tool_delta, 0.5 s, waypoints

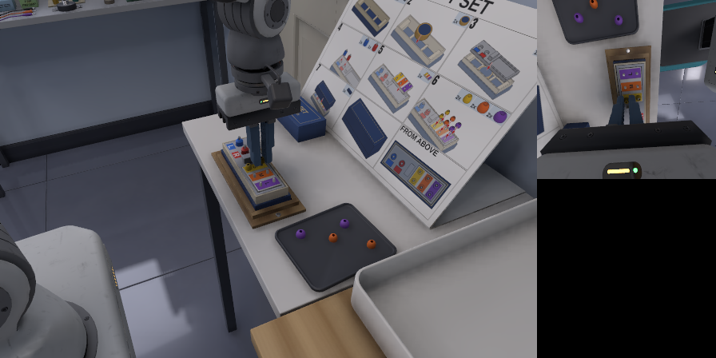R -20 359 495, 0 100 0, -91 0 -41, 8. Camera 417, -1 64 77, 100 2 0

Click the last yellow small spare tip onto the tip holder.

R500499510500500500495
